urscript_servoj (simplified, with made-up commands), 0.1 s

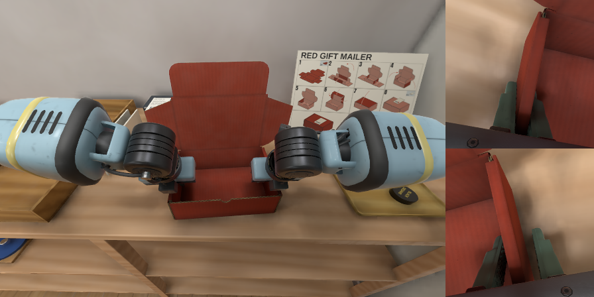R joints 127 35 -100 118 63 -78 85, 526 -115 876, 47 2 -88, 5 -100 0, 30. L joints 135 34 -107 120 -109 77 -85, 506 125 881, 41 3 -91, 8 -100 0, 10. Torso joints 348. Base. Head 1 41. Camera 216 1 1257, 75 1 -66, 1 -100 0
right: servoj([2.2199, 0.6075, -1.7537, 2.0654, 1.0999, -1.3600, 1.4890])
right: rq_move(184)
left: servoj([2.3572, 0.5852, -1.8723, 2.0937, -1.9111, 1.3395, -1.4892])
left: rq_move(232)
set_torso([0.348])
set_base([0.000, 0.000, 0.0000])
set_head([0.0129, 0.7219])

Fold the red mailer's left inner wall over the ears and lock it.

right: servoj([2.2084, 0.6102, -1.7651, 2.0629, 1.0737, -1.3494, 1.4928])
left: servoj([2.3378, 0.5955, -1.8963, 2.1340, -2.0184, 1.3219, -1.4430])
left: rq_move(236)
set_base([0.000, 0.000, -0.0002])
